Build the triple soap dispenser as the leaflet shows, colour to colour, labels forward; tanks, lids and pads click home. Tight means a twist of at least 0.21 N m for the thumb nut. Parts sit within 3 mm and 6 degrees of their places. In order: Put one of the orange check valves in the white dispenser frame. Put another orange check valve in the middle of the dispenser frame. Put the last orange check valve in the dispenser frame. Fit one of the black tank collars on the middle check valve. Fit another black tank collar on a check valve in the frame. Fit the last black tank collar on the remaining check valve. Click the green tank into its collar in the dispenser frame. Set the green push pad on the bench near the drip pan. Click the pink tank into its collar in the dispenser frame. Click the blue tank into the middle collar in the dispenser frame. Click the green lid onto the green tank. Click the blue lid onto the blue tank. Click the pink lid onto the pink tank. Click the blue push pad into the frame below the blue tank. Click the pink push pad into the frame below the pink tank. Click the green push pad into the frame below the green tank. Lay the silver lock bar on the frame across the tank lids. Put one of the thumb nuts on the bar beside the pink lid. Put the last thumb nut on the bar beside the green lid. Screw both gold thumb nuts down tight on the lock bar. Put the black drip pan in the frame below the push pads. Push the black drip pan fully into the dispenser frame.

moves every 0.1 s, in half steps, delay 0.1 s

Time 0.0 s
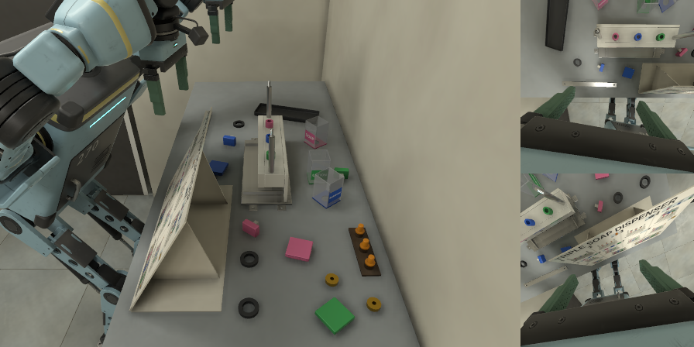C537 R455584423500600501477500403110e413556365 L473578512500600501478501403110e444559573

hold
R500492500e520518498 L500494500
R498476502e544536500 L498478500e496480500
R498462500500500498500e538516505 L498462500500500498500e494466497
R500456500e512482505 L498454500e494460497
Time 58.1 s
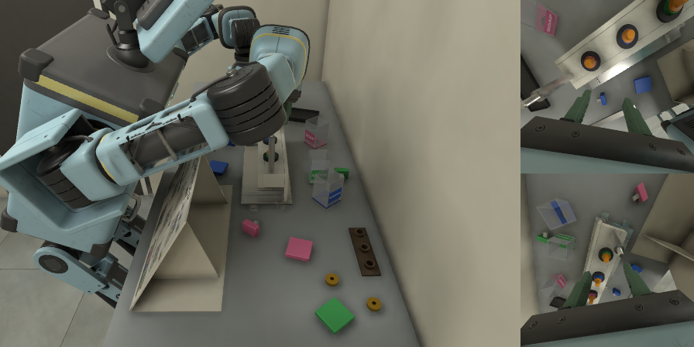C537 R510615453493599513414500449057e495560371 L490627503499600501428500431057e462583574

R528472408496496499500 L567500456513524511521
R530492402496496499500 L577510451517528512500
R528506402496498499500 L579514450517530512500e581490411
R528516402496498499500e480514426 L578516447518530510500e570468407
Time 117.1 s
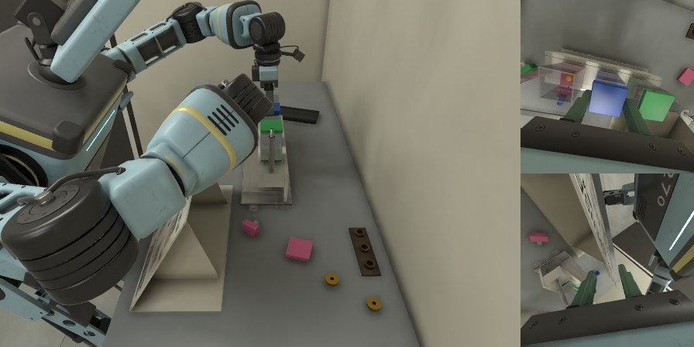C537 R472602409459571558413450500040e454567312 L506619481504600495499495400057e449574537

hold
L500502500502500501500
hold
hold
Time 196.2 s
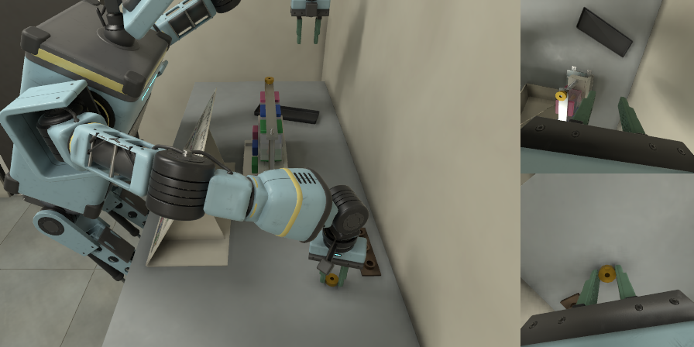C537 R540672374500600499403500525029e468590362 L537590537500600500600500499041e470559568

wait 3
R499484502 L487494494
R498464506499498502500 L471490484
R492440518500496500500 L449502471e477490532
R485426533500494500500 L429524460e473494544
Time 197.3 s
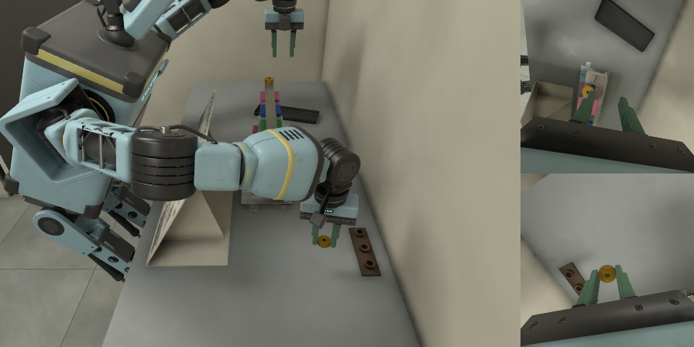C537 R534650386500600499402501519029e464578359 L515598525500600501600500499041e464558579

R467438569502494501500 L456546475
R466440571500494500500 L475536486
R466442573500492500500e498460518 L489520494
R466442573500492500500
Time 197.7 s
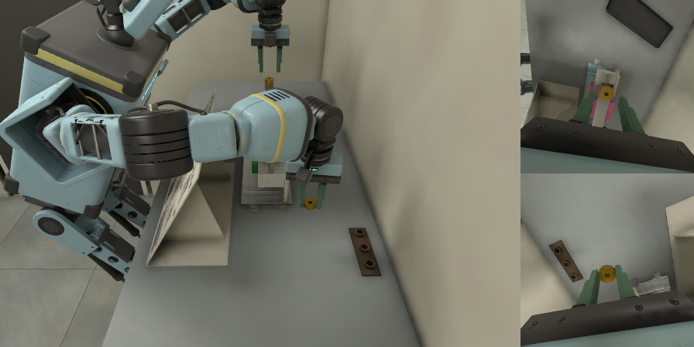C537 R527636402500600499401500514029e463570361 L506607520500600501600500499041e462560583

R466444573500494500500 L500500500
R466444573501494503500
R466444573501492503500
R468446574500492500500e501462534
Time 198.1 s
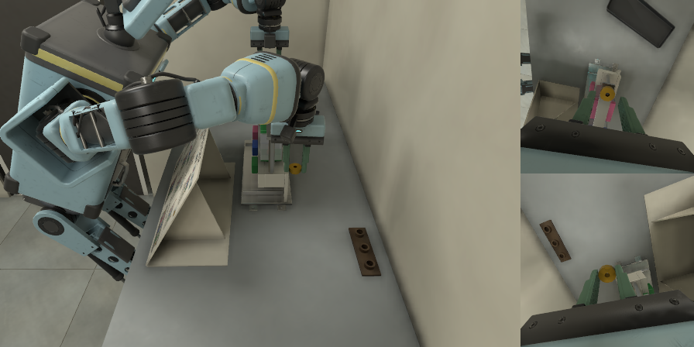C537 R519623418500600500400500509029e463562366 L506607520499600500600501500041e462560583

R465446575500492500500e502462539
R464448577500492500500e510484533
R466454573500494500500
R471468564502494501500
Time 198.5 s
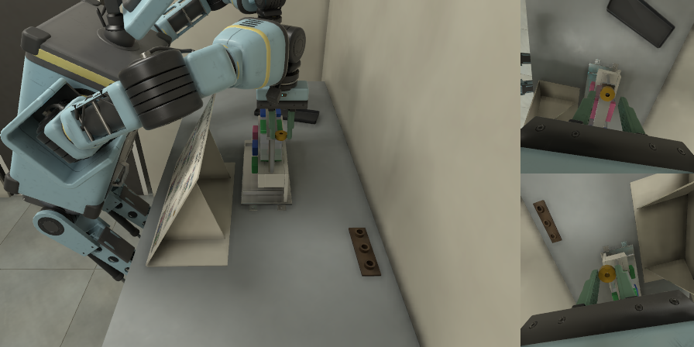C537 R512611435500600499400500502029e464555374 L506607520499600500600501499041e463560583

R479488544
R488508523500498500500
R497512510
hold
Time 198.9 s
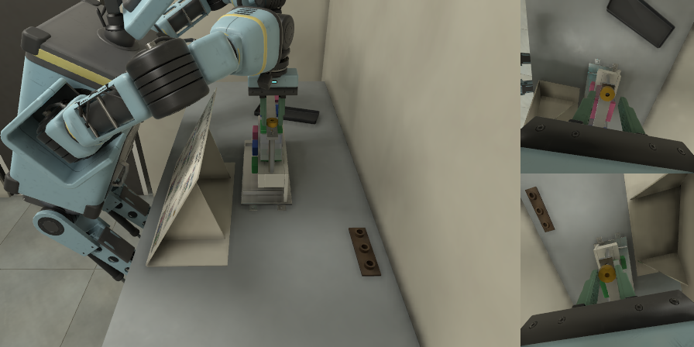C537 R508610444500600499400500500029e466553379 L506607520499600500600501499041e462560583

R500500500
hold
hold
hold
hold
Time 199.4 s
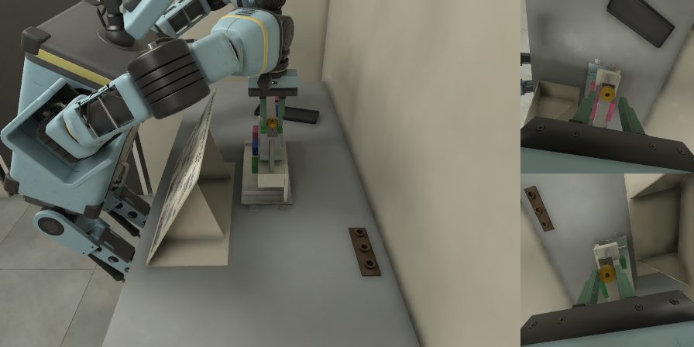C537 R508610444500600500400500500029e466554379 L506607520499600500600501499041e462560583

R500504500
R502508501
R503510499
R500510500
R498514499
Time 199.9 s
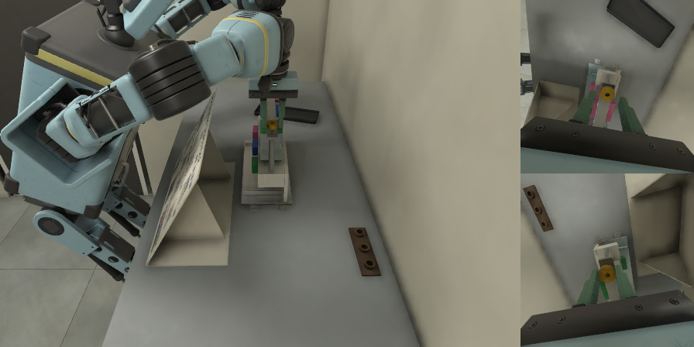C537 R508611444500600500400500500029e467554379 L506607520499600500600501499041e462560583

R498518499
hold
hold
R502510501
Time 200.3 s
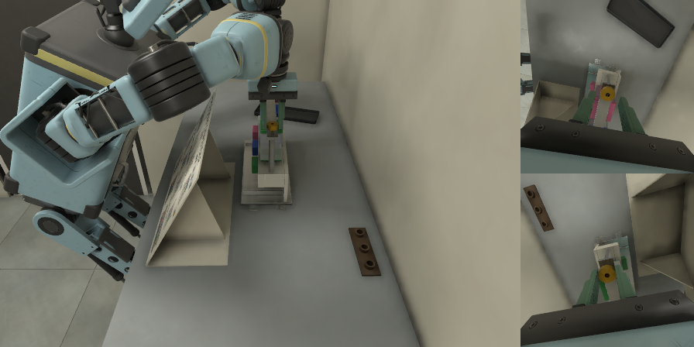C537 R508613444500600499400500500028e467555379 L506607520499600500600501499041e462560583

hold
L500502500
L502510501
L502520501
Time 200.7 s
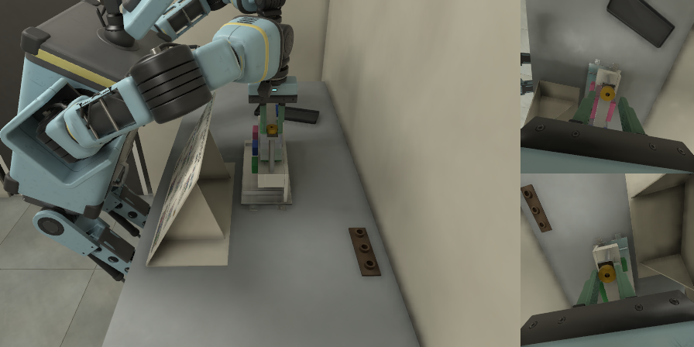C537 R508614444500600499400500500028e467555379 L506607520499600500600501499041e463560583

L500528500
L501532498
L503528499
L502522501
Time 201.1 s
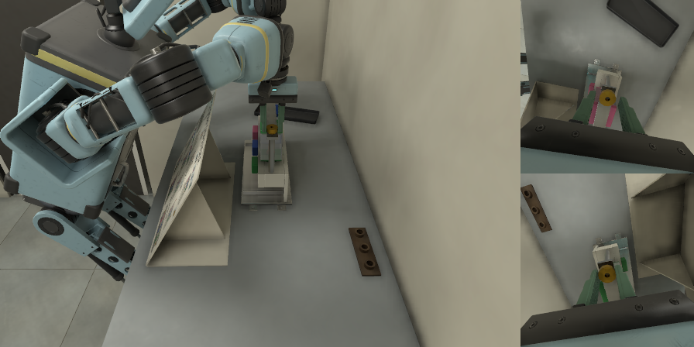C537 R508614444500600499400500500028e467555379 L506613520499600500600501499041e463563583

L500512500
hold
hold
L500502500500500500478
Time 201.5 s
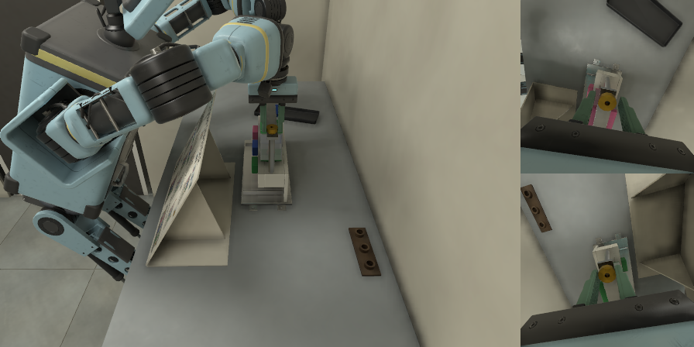C537 R508614444500600499400500500028e467555379 L506616519499600500600501499041e464564584

hold
L501500503
hold
R501500503500508500500 L499500502500506500500
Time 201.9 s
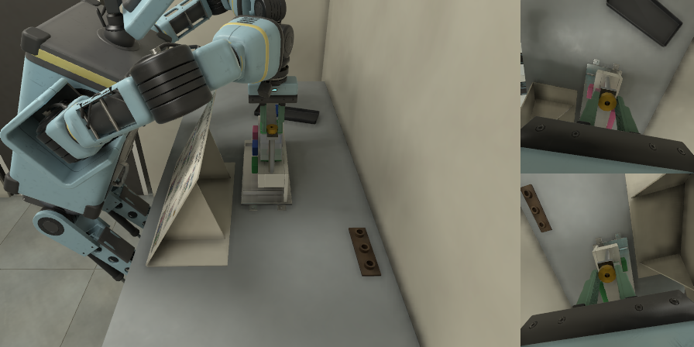C537 R508614444500600499400500500028e467555379 L506616519499600500600501499028e464564584

R501500503500546500500 L499500502500544500500e499502502
R501500503500588500500 L499500502500584500500
R501500503501606498500e486472510 L499500502500600500500
R501500503501608498500 L501500503500602500500
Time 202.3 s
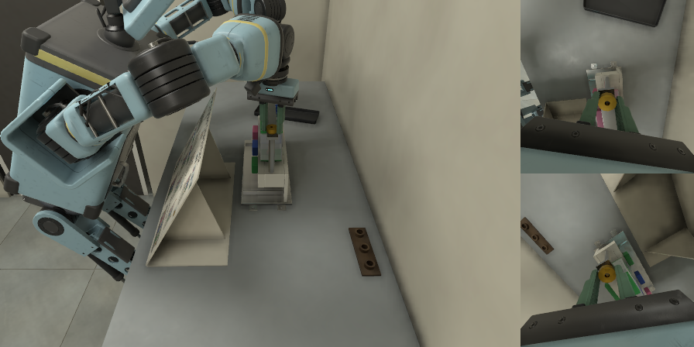C537 R508614444500600499410500543028e466553380 L506616519500600500591501458028e464565584

R501500503501610498500e485470514 L501500503500602500500e503514503
R501500503501610498500 L501500503500602500500
R501500503500608500500 L501500503500604500500
R501500503500608500500e485470520 L501500503500602500500e504512501
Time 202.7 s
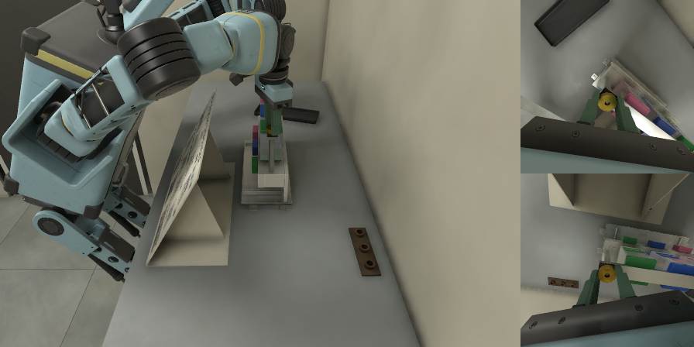C537 R508614444500600500472500596028e463547382 L506616519499600500534500406028e465569585

R501500503501604498500e490480511 L501500503500598500500
R501500503499600497500 L502500501500596500500
R501500503500600500500e499500502 L502500501500594500500
R501500503500598500500 L502500501500592500500
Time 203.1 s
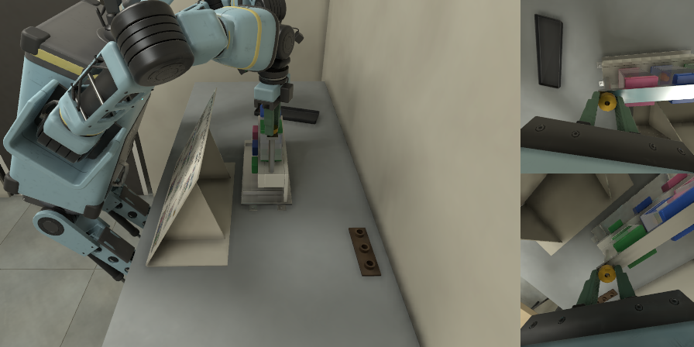C537 R508614444500600499548501588028e461543385 L506616519499600500461500408028e467572585

R501500503500598500500e500502500 L500500500500594500500e504508501
R501500503501600498500e504508493 L500500500498594499500
R501500503501600498500 L500500500500596500500
R501500503501604498500 L500500500500600500500
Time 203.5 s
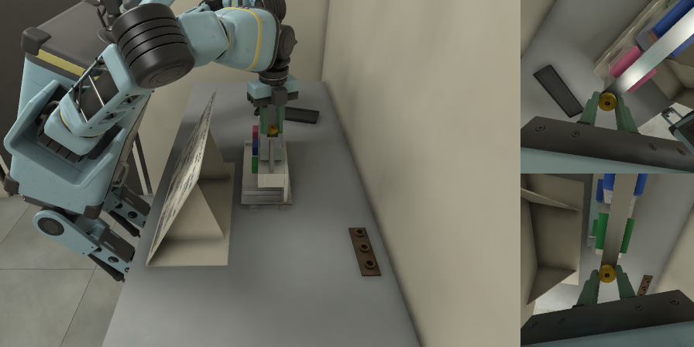C537 R508614444500600499595500530028e461543385 L506616519500600500410500456028e467574585

R501500503501586498500 L500500500500602500500e501510503
R501500503501544498500 L500500500500602500500
R501500503501512498500 L500500500500604500500
L500500500500604500500e502508501
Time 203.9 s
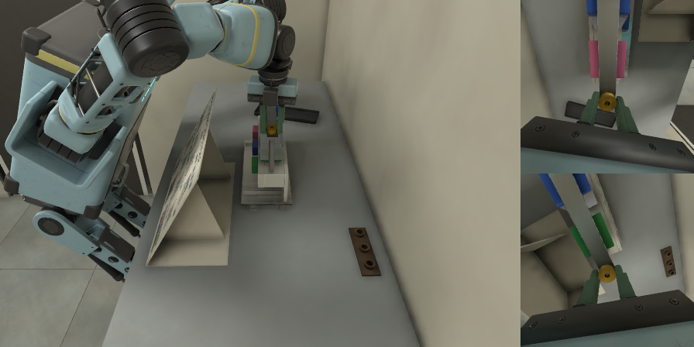C537 R508614444500600500598500481028e459540388 L506616519500600500405499532028e468577585

L500500500500604500500
L499500502500602500500
L499500502500602500500
L497500501500604500500e497496501
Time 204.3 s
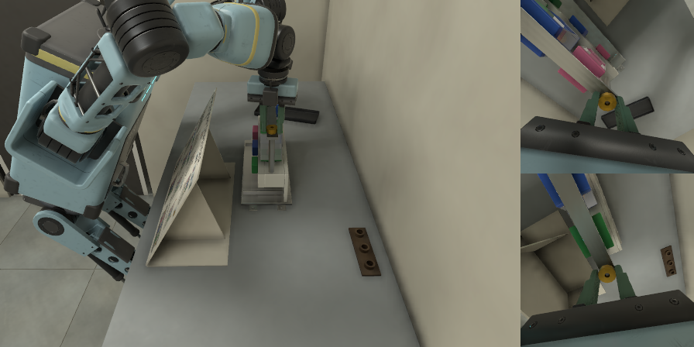C537 R508614444500600500598500481028e459540388 L506616519500600500456500590028e469580584

L497500501500604500500e495486503
Re504504495 L497500501500602500500
L497500501500604500500
L499500502500604500500e503508499
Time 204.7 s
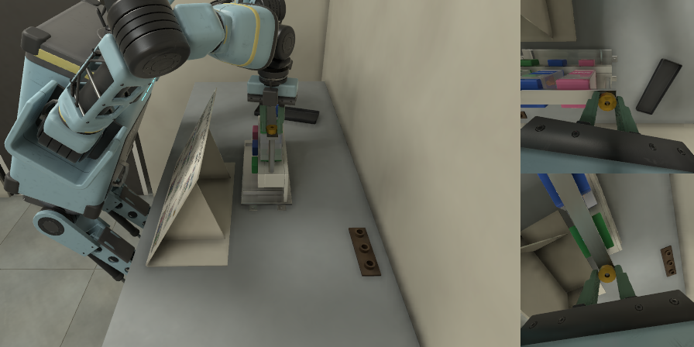C537 R508614444500600500598500481028e459540387 L506616519500600500523500597028e469580585

L499500502499584502500
L499500502500542500500
hold
hold
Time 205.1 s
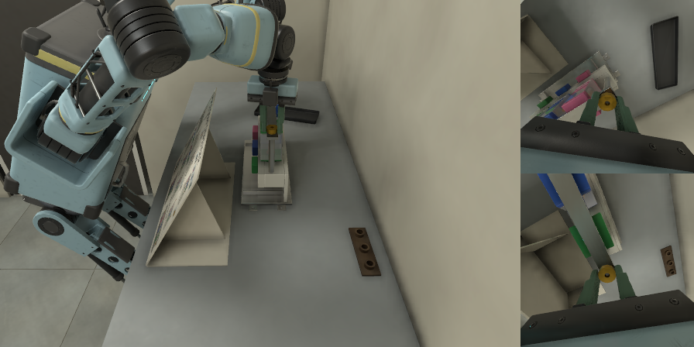C537 R508614444500600500598500481028e459540387 L506616519500600500573500568028e470581584

R501500503500500500510 L499500502500500500510
R501500503500500500508 L499500502500500500508
L499500502
hold
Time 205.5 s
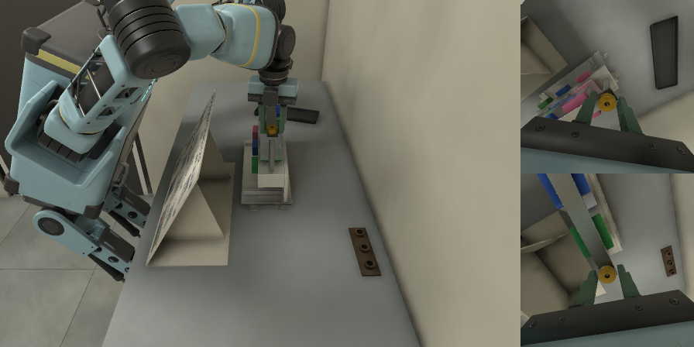C537 R508614444500600500598500481036e459541387 L506616520500600500573500568036e469581584

R500500500500494500500 L500498500500494500500
R500500500500458500500e521536473 L500498500500458500500
R500500500500418500500e539572452 L500500500499418502500
R501502496500400500500 L501502498499398502500e496484501
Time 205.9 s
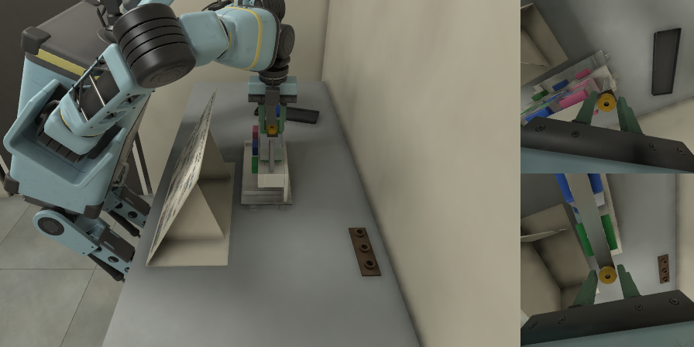C537 R508614444500600499600500503036e461544385 L506616520500600500556500583036e469581585

R501500498500396500500e519542479 L500502500502394501500
R499498502500394500500 L499498502500396500500
R500500500500396500500 L500500500500396500500
R500500500500396500500 L500500500500394500500e496486501
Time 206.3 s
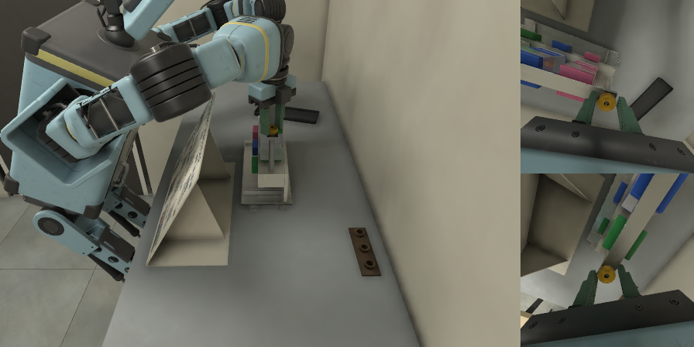C537 R508614444500600500567500574036e467555379 L506616520500600500480500598036e468578585

R500502500499394502500 L501500498500394500500
R500500500499394502500e509520497 L500498500500394500500
R500500500500396500500 L500500500500396500500
R500500500500396500500 L500500500500396500500e496486499
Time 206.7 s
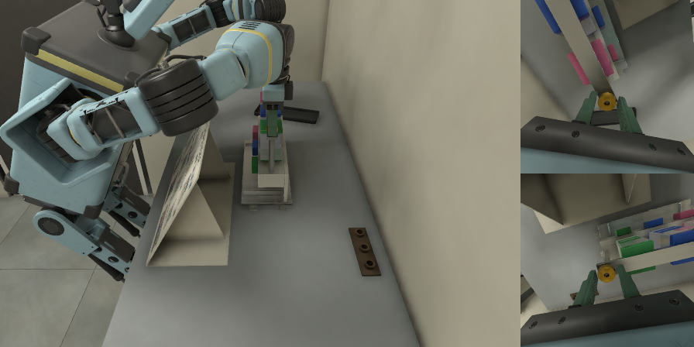C537 R508614444500600500494500600036e469560378 L506616520500600500415500553036e468576585

R500500500500394500500 L500500500499394502500
R500500500500394500500e505514497 L500500500500394500500e496484501
R500500500500396500500e501502498 L500500500500396500500
R500500500500396500500 L500500500500396500500
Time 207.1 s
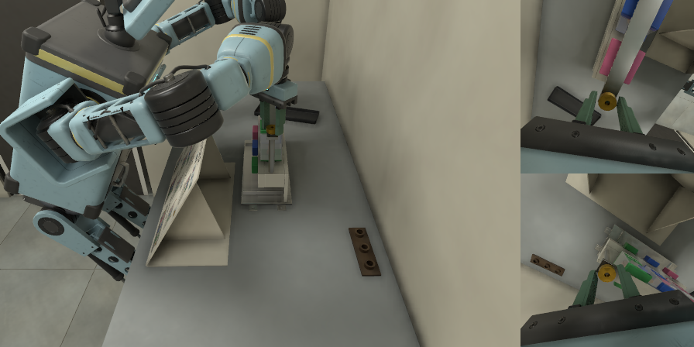C537 R508614444500600500423500564036e471564377 L506616520500600500403500476036e467573585

R500500500500394500500 L500500500500394500500e494484500
R500500500499394502500 L500500500500394500500
R500500500500396500500e504512499 L500498500498396499500
R499502502500396500500 L500500500498396499500
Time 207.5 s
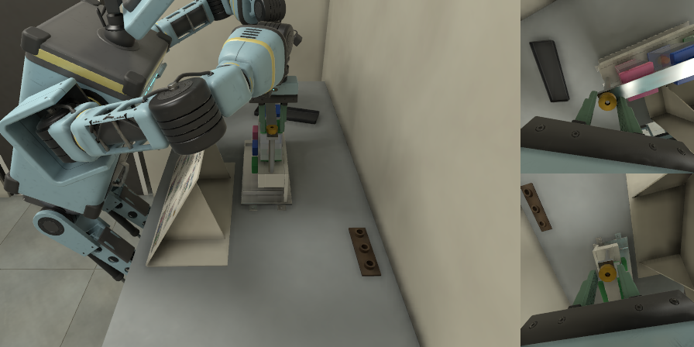C537 R508614444500600500401500489036e472567376 L506616520500600500450500413036e466569585

R500500500498396499500 L500500500500396500500e495482496
R500500500500394500500 L501500498499394502500
R500500500499394502500 L500498500499394502500e492480498
R500500500499396502500 L500500500500396500500
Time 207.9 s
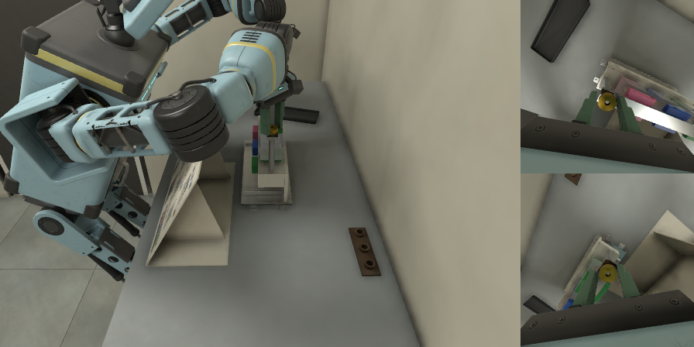C537 R508614444500600500439500421036e473571376 L506616519499600500528500404036e464566584

R502500501500396500500e504510501 L500500500500396500500
R500500500500394500500 L500500500500394500500
R500500500500398500500 L500498500498400499500e490478497
R500500500500436500500 L500500500500436500500
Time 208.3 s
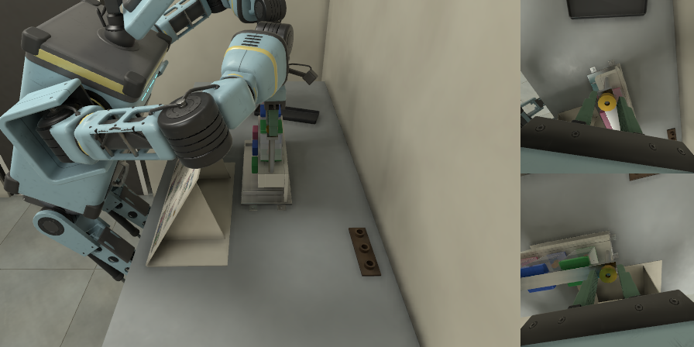C537 R508614444500600500514500401036e474574376 L506616520500600500588500453036e463562583

R500500500498476499500 L500500500500476500500
hold
R500500500500500500483 L500500500500500500483
hold
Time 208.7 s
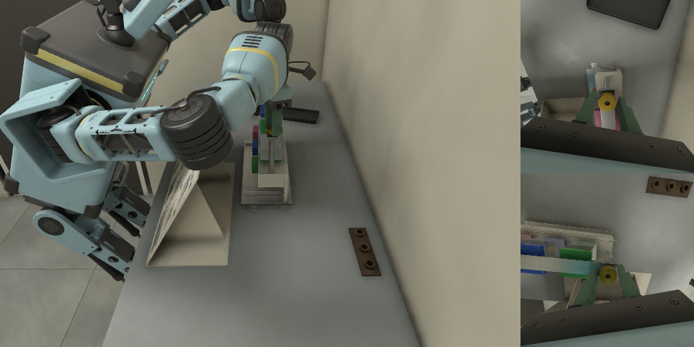C537 R508614444500600499534499406036e475575377 L506616520500600500596500472036e462560583

hold
hold
R499500502500506500500 L500500500500506500500
R499500502500542500500 L500500500500542500500
